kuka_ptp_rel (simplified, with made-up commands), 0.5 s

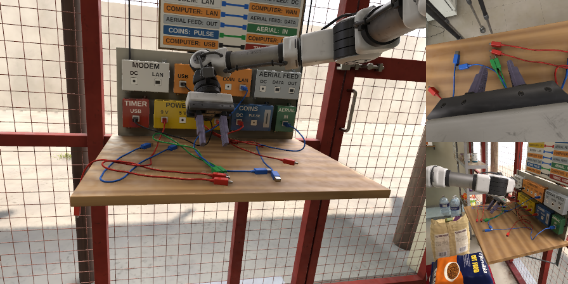R joints 58 83 -100 82 -62 102 -124, 669 -92 70, -56 34 -76, 51 86 1, 44. Torso joints 683. Base. Camera 254 361 231, 65 -71 -26, -72 -69 7

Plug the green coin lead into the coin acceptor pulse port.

PTP_REL {A1 -2.84, A2 0.99, A3 -2.86, A4 -3.22, A5 2.38, A6 1.95, A7 -5.04}
